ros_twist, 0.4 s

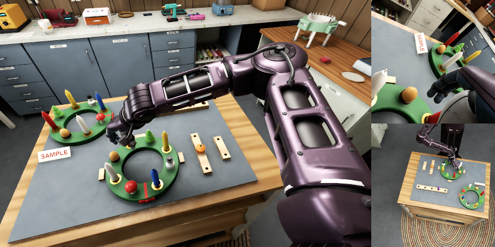R 485 35 990, 0 0 -100, 70 72 0, 43, tips 12 12 104, 20 67 105, 6 67 105, -8 34 55, -18 32 50. Base. Head -20 46. Camera 127 -29 1400, 65 -23 -72, -33 -94 0

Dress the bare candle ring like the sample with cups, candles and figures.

twist: {linear: {x: -0.006, y: -0.158, z: 0.040}, angular: {x: -0.02, y: 0.00, z: -0.67}}
gripper: {position: 0.043}
thumb: {thumb_x: 0.000, thumb_y: 0.000, thumb_z: 0.000}
index: {index_x: 0.000, index_y: 0.000, index_z: 0.000}
middle: {middle_x: 0.000, middle_y: 0.000, middle_z: 0.000}
ring: {ring_x: 0.000, ring_y: 0.000, ring_z: 0.000}
little: {little_x: 0.000, little_y: 0.000, little_z: 0.000}
cmd_vel: {linear: {x: 0.000, y: 0.000}, angular: {z: 0.000}}
head: {pan: 0.00, tilt: 0.00}
